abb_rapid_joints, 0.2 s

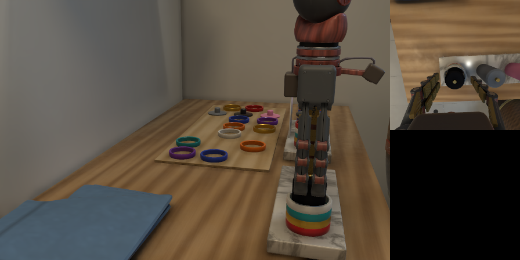R joints -44 22 33 91 1 33 49, 433 394 122, 0 0 -100, -10 -100 0, 84. Torso joints 314. Base. Camera 505 1030 372, 17 -95 -27, -98 -18 -1
MoveAbsJ [-44.2,22.3,33.1,91.0,0.7,33.2,49.2], vmax, fine, tool0;
g_MoveTo 84.3;
Set_torso [313.7];
Set_base [0.0,0.0,0.0];

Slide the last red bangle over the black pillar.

MoveAbsJ [-42.9,19.4,32.1,92.5,0.7,35.8,48.0], vmax, fine, tool0;
Set_base [0.1,-0.1,0.0];
